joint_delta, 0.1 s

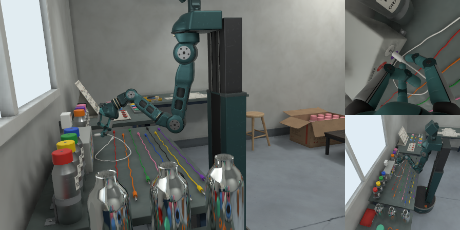R joints 27 4 125 26 -67 159, 501 -134 96, 45 -1 -89, -89 2 -45, 25, tips 0 29 106, 14 8 153, -14 8 153. Torso joints 614. Base. Camera 497 1277 447, -25 -95 -20, -96 26 -5

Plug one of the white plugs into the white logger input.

R500500500499500500478t500500500i489494497m511494497 B500500500
